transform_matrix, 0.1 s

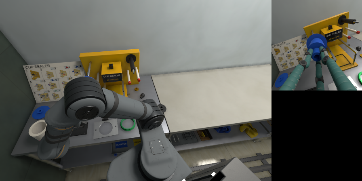R 509 167 300, 85 -44 -28, -31 -86 41, 30. Base. Head -31 48. Camera 8 129 806, 57 -34 -75, -51 -86 0
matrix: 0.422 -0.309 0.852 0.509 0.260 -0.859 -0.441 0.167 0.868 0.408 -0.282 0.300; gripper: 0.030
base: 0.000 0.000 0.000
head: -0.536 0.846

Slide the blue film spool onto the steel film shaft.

matrix: 0.313 -0.322 0.894 0.512 0.369 -0.826 -0.426 0.163 0.875 0.463 -0.140 0.294; gripper: 0.000
